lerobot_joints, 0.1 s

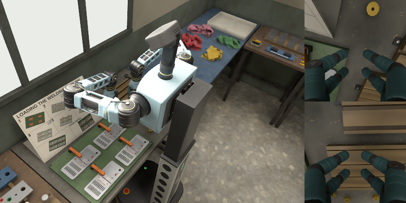R joints 87 53 -110 135 -107 76 -6, 319 -158 88, 0 0 -100, -2 -100 0, 19, tips 19 -18 131, 19 18 131, -19 18 131, -19 -18 131. L joints 85 16 -106 99 -98 74 10, 395 -10 68, 0 0 -100, 26 -97 0, 24, tips 19 20 131, 19 -20 131, -19 -20 131, -19 20 131. Torso joints 765. Base. Camera -315 750 1139, 34 -62 -70, -82 -57 10
{"right_j1.pos": 87.4, "right_j2.pos": 53.5, "right_j3.pos": -109.8, "right_j4.pos": 134.5, "right_j5.pos": -107.0, "right_j6.pos": 75.8, "right_j7.pos": -5.7, "right_grip.pos": 17, "right_thumb_x.pos": 18.9, "right_thumb_y.pos": -17.6, "right_thumb_z.pos": 130.6, "right_index_x.pos": 18.6, "right_index_y.pos": 17.7, "right_index_z.pos": 130.8, "right_middle_x.pos": -18.6, "right_middle_y.pos": 17.6, "right_middle_z.pos": 131.3, "right_ring_x.pos": -18.6, "right_ring_y.pos": -17.7, "right_ring_z.pos": 131.2, "left_j1.pos": 84.5, "left_j2.pos": 15.6, "left_j3.pos": -105.6, "left_j4.pos": 99.1, "left_j5.pos": -98.4, "left_j6.pos": 74.0, "left_j7.pos": 10.4, "left_grip.pos": 22, "left_thumb_x.pos": 18.6, "left_thumb_y.pos": 20.5, "left_thumb_z.pos": 130.6, "left_index_x.pos": 18.6, "left_index_y.pos": -20.0, "left_index_z.pos": 131.1, "left_middle_x.pos": -18.6, "left_middle_y.pos": -20.0, "left_middle_z.pos": 131.1, "left_ring_x.pos": -18.6, "left_ring_y.pos": 19.9, "left_ring_z.pos": 131.0, "t1.pos": 764.7, "forward.pos": 0.0, "left.pos": 0.0, "turn_left.pos": 0.0}

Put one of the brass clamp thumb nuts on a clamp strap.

{"right_j1.pos": 87.4, "right_j2.pos": 52.5, "right_j3.pos": -109.6, "right_j4.pos": 134.3, "right_j5.pos": -106.8, "right_j6.pos": 76.1, "right_j7.pos": -4.9, "right_grip.pos": 17, "right_thumb_x.pos": 18.9, "right_thumb_y.pos": -16.8, "right_thumb_z.pos": 130.6, "right_index_x.pos": 18.6, "right_index_y.pos": 17.1, "right_index_z.pos": 130.6, "right_middle_x.pos": -18.6, "right_middle_y.pos": 17.7, "right_middle_z.pos": 131.3, "right_ring_x.pos": -18.6, "right_ring_y.pos": -17.6, "right_ring_z.pos": 131.2, "left_j1.pos": 84.6, "left_j2.pos": 16.5, "left_j3.pos": -105.7, "left_j4.pos": 100.0, "left_j5.pos": -98.6, "left_j6.pos": 73.7, "left_j7.pos": 10.4, "left_grip.pos": 22, "left_thumb_x.pos": 18.6, "left_thumb_y.pos": 20.5, "left_thumb_z.pos": 130.6, "left_index_x.pos": 18.6, "left_index_y.pos": -19.9, "left_index_z.pos": 131.1, "left_middle_x.pos": -18.6, "left_middle_y.pos": -19.9, "left_middle_z.pos": 131.1, "left_ring_x.pos": -18.6, "left_ring_y.pos": 20.5, "left_ring_z.pos": 130.9, "t1.pos": 764.8, "forward.pos": 3.3, "left.pos": -16.7, "turn_left.pos": 0.0}
